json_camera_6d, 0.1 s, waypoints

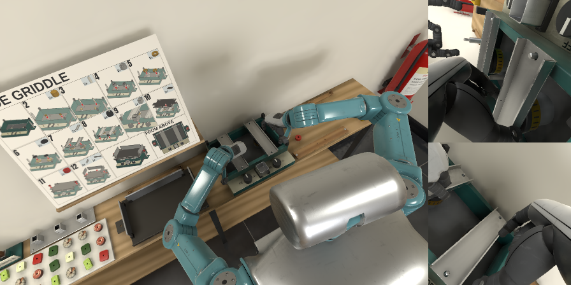R 232 -33 936, 12 55 83, -60 -63 50, 48, tips 15 3 124, 15 90 125, 7 43 74. L 76 34 985, -16 4 99, -88 44 -16, 30, tips 15 -15 124, 15 -75 125, 6 -45 63. Base. Camera 912, -12 -55 -83
{"right": {"position": [0.232, -0.033, 0.936], "rotation": [-0.793, 0.553, -0.255, -0.598, -0.627, 0.498], "gripper": 0.048, "thumb": [0.015, 0.003, 0.124], "index": [0.015, 0.090, 0.125], "middle": [0.007, 0.043, 0.074]}, "left": {"position": [0.076, 0.034, 0.985], "rotation": [0.443, 0.896, 0.037, -0.882, 0.442, -0.161], "gripper": 0.030, "thumb": [0.015, -0.015, 0.124], "index": [0.015, -0.075, 0.125], "middle": [0.006, -0.045, 0.063]}, "base": [0.000, 0.000, 0.000]}

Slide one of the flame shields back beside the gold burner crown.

{"right": {"position": [0.232, -0.033, 0.936], "rotation": [-0.789, 0.558, -0.258, -0.603, -0.623, 0.498], "gripper": 0.047, "thumb": [0.015, 0.005, 0.124], "index": [0.015, 0.087, 0.125], "middle": [0.007, 0.043, 0.073]}, "left": {"position": [0.077, 0.035, 0.985], "rotation": [0.449, 0.893, 0.035, -0.880, 0.448, -0.158], "gripper": 0.015, "thumb": [0.015, -0.027, 0.123], "index": [0.016, -0.063, 0.123], "middle": [0.006, -0.044, 0.064]}, "base": [0.000, 0.000, 0.000]}
